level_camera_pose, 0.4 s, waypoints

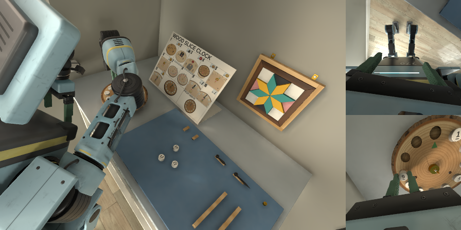R -223 546 719, 0 100 -1, 68 0 -73, 22. L -329 448 392, -16 93 -34, 80 -8 -60, 110. Base. Camera 624, 9 73 68, 99 -12 0
R444636430500600499568500427022 L418612348484593466580492440110 B500500500

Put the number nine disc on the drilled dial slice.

R445638430500600499568500426000
